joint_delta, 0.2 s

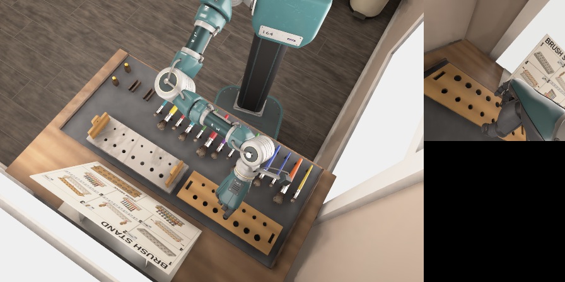R joints 65 15 -69 88 27 -94 76, 618 36 86, 2 1 -100, 97 -26 2, 45, tips 15 5 125, 15 88 125, 7 43 74, -10 41 66, -22 39 59. Torso joints 656. Base. Camera 849 -14 1083, -37 -7 -92, -31 95 6

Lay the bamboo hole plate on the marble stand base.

R486497493493488513505499t500500500i500500500m500500500r500500499l500500499 B500500500
